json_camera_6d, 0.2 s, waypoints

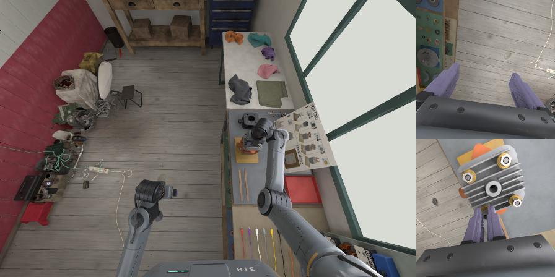R 254 32 833, 0 40 92, 98 19 -9, 12. L -203 266 669, 0 40 92, -100 2 -1, 94. Base. Head -2 66. Camera 1008, 0 -40 -92
{"right": {"position": [0.254, 0.032, 0.833], "rotation": [0.212, -0.896, 0.390, 0.977, 0.193, -0.088], "gripper": 0.012}, "left": {"position": [-0.203, 0.266, 0.669], "rotation": [0.027, 0.915, -0.402, -1.000, 0.024, -0.011], "gripper": 0.094}, "base": [0.000, 0.000, 0.000], "head": [-0.027, 1.156]}

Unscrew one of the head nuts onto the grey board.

{"right": {"position": [0.255, 0.030, 0.826], "rotation": [0.279, -0.881, 0.383, 0.960, 0.255, -0.115], "gripper": 0.000}, "left": {"position": [-0.203, 0.266, 0.669], "rotation": [0.027, 0.915, -0.402, -1.000, 0.024, -0.011], "gripper": 0.094}, "base": [0.000, 0.000, 0.000], "head": [-0.027, 1.156]}
